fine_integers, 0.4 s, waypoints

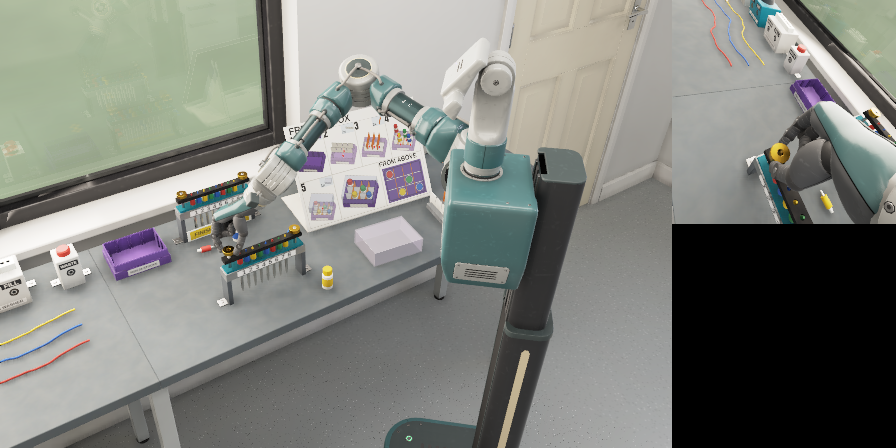R 601 -49 161, 3 25 -97, 100 -8 1, 12, tips 15 28 124, 15 65 125, 6 45 63, -10 43 56, -22 42 51. Base. Camera 158 1112 1163, 13 -79 -61, -99 -16 1
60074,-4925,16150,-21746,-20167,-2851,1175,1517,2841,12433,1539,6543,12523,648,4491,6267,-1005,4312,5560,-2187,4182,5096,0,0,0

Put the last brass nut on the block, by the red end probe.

60005,-4951,15767,-21746,-20150,-2833,1258,1501,2756,12419,1520,6730,12542,649,4493,6259,-1037,4257,5574,-2130,4117,5106,-24,3,4
